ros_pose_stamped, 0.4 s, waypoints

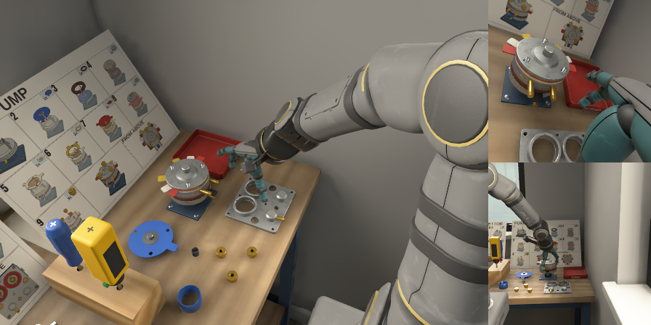R 373 -238 107, 8 18 -98, 82 -57 -4, 81, tips 1 -16 99, 22 121 81, 4 98 104. Base. Camera 143 204 638, 33 -64 -69, -90 -43 -3
pose: {position: {x: 0.3731, y: -0.2384, z: 0.1071}, orientation: {x: -0.881, y: -0.462, z: -0.078, w: 0.063}}
gripper: {position: 0.0806}
thumb: {thumb_x: 0.0006, thumb_y: -0.0164, thumb_z: 0.0989}
index: {index_x: 0.0225, index_y: 0.1206, index_z: 0.0813}
middle: {middle_x: 0.0039, middle_y: 0.0985, middle_z: 0.1036}
base: {forward: 0.0000, left: 0.0000, turn_left: 0.000}

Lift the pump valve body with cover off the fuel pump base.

pose: {position: {x: 0.4029, y: -0.2592, z: 0.1087}, orientation: {x: -0.958, y: -0.213, z: -0.191, w: 0.035}}
thumb: {thumb_x: 0.0006, thumb_y: -0.0165, thumb_z: 0.0989}
index: {index_x: 0.0224, index_y: 0.1200, index_z: 0.0819}
middle: {middle_x: 0.0038, middle_y: 0.0984, middle_z: 0.1037}
